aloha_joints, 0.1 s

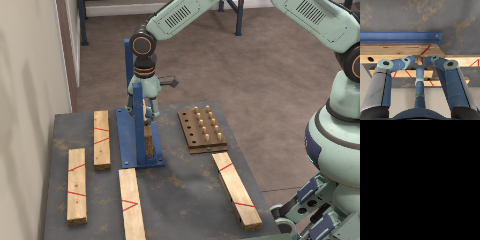R joints 3 40 82 2 49 -74, 567 -25 131, 1 2 -100, 35 94 2, 19, tips 0 -20 144, 15 9 144, -14 8 144. Torso joints 270. Base. Camera 488 1095 876, -2 -83 -56, -100 2 1
[0.052, 0.694, 1.438, 0.035, 0.854, -1.289, 0.14, 0.000, -0.020, 0.144, 0.015, 0.009, 0.144, -0.014, 0.008, 0.144, 0.270, 0.000, 0.000, 0.000]

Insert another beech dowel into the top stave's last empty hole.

[0.072, 0.643, 1.481, 0.039, 0.862, -1.311, 0.17, 0.000, -0.022, 0.145, 0.016, 0.009, 0.145, -0.015, 0.009, 0.145, 0.270, 0.000, 0.000, 0.000]
